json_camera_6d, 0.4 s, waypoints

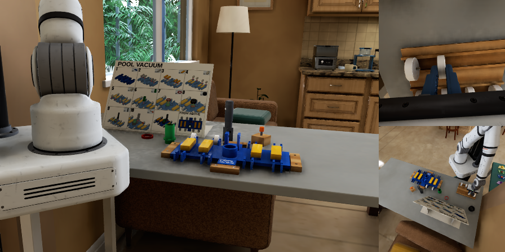R -401 -1 1160, -2 97 24, 97 8 -24, 13. Base. Camera 1169, 2 -97 -24
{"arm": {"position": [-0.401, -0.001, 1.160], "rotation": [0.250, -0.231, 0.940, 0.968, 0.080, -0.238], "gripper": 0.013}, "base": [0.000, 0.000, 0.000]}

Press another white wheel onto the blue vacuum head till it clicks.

{"arm": {"position": [-0.260, -0.042, 1.134], "rotation": [0.250, -0.231, 0.940, 0.968, 0.080, -0.238], "gripper": 0.000}, "base": [0.000, 0.000, 0.000]}
